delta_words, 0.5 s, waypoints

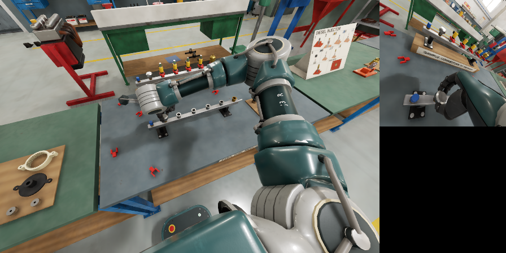R -120 445 387, -1 100 0, 10 0 100, 25, tips 15 26 124, 25 66 125, 6 66 125, -10 43 56, -22 41 51. Base. Camera 552, 0 80 59, 100 0 0

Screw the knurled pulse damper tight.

R right 2 near 1 cw 56 tipright 1 close 16t505526491i498486496m499484493r500500500l500500500 B500500500
